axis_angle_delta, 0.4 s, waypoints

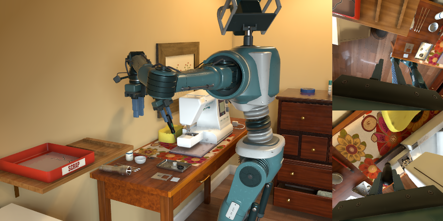R 514 -191 945, -27 -17 -95, -33 -91 26, 25. L 359 328 1095, 1 0 -100, 1 -100 0, 24. Base. Camera -365 1397 1382, 48 -85 -21, -87 -49 -2

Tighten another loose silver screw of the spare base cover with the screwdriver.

right position: 0.0 0.1 -0.1; rotation: 0.27 0.18 0.95 44.2; gripper: 0.0
left position: 0.0 0.0 0.0; gripper: 2.5
base: 0.0 0.0 0.0
